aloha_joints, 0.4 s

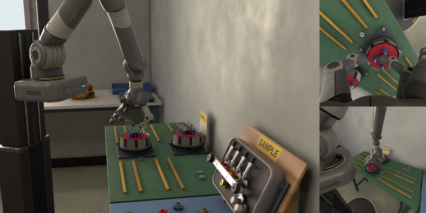R joints 16 38 43 135 -70 33 -93, 396 147 140, 0 0 -100, -95 30 0, 26, tips 0 -26 158, 30 124 157, 0 24 160, -30 124 157. Torso joints 930. Base. Camera 1012 -1365 594, -31 93 -22, 95 32 -1
[0.282, 0.664, 0.749, 2.362, -1.218, 0.578, -1.624, 0.17, 0.000, -0.026, 0.158, 0.030, 0.124, 0.157, 0.000, 0.024, 0.160, -0.030, 0.124, 0.157, 0.930, 0.000, 0.000, 0.000]

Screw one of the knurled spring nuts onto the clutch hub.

[0.393, 0.776, 0.742, 2.132, -1.151, 0.711, -1.974, 0.17, 0.000, -0.026, 0.158, 0.030, 0.124, 0.157, 0.000, 0.024, 0.160, -0.030, 0.124, 0.157, 0.930, 0.000, 0.000, 0.000]
